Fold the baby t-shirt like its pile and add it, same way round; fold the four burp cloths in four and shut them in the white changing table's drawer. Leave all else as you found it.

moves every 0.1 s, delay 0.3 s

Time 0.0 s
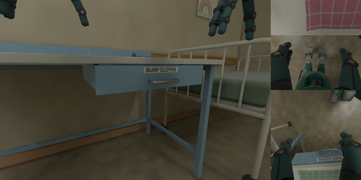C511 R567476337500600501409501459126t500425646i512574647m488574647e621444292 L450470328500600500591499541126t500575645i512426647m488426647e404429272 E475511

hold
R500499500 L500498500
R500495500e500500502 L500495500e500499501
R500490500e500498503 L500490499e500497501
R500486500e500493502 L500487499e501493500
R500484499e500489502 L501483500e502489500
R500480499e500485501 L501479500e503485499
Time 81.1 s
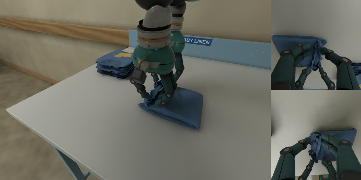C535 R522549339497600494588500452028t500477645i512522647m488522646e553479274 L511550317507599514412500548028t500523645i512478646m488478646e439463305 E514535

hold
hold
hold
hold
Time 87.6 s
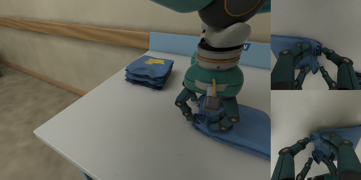C535 R549555320507598484587486452034t500474646i512525647m488525646e583482267 L539555301518598504413514548034t500526645i512475647m488475646e459473302 E514535

L500501500
hold
hold
Ri500499500 Lt500499500
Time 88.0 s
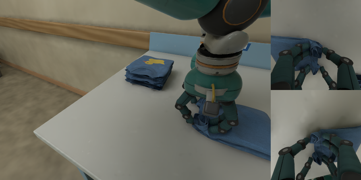C535 R549557320507598484587486452034t500474645i512525646m488525646e583483267 L540557301518598504413514548033t500526645i512476646m488475646e459474301 E514535

R501502499t500503500i500498500m500498500 L501501500t500496499i500502500m500502500
R502503499t500511497i500492498m500492498 L502502499t500489497i500507498m500508498
Rt500520492i500484495m500485495 L502502499t500481493i500514496m500515496
R502502499t500525489i500480493m500480493 Lt500476490i500519494m500519494
R501501499i500483495m500484495 L501501500t500481492i500517495m500516495
R501500499t500511496i500488497m500489497 Lt500489496i500512497m500511497
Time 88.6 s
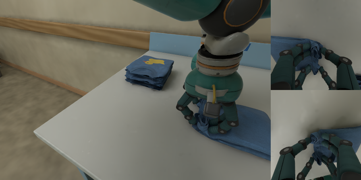C535 R549557320507598484587486452023t500481644i512521645m488521645e584483267 L540557300518598504413514548022t500518644i512479645m488480645e460475301 E514535

R502500499t500508498i500491498m500491498 L501500500t500492497i500510497m500509497
Rt500510497i500490497m500490497 L502501500t500491496i500510497m500510497
R502501499 L502501500t500491496m500509497
Rt500512495i500489496m500488496 L502501499t500488495i500511496m500511496
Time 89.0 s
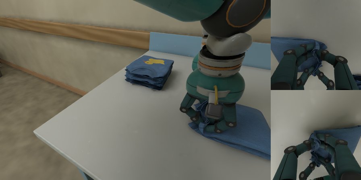C535 R550557319508598484587486452000t500494639i512509643m488510643e584483267 L541558300518598504413514548001t500507640i512489643m488490643e460475301 E514535

R502501499t500513493i500487495m500486495 L502501499t500485493i500513495m500513495
R503501499t500514493 Li500514494m500514494
Rt500515492i500486494m500485493 L501501500t500484492
Li500515495m500514494
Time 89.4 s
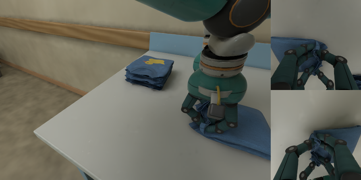C535 R550557319507598484587486452000t500495641i512509644m488510644e585483266 L541558300518598504413514548000t500507641i512490644m488490644e461475301 E514535

Ri500486494
Lt500484491i500515494
Lt500483491m500515494
Lm500515493
Li500515493
Lt500482490
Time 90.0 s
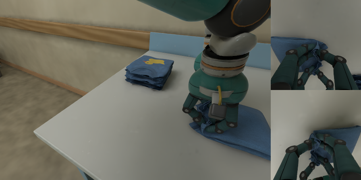C535 R551557319507598484587486452000t500495641i512508644m488509644e585483266 L542557299518598504413514548000t500507642i512491644m488492645e461475301 E514535

R501501500 L501501500
R502495499 L502495500
R503489498 L503489499
R504485499t500514493i500488494m500487494 L504485499
R503484499t500508497i500492497m500491497 L503484498
R503484498t500503500i500496499m500496499 L503484498
R503484498m500495499 L503484499
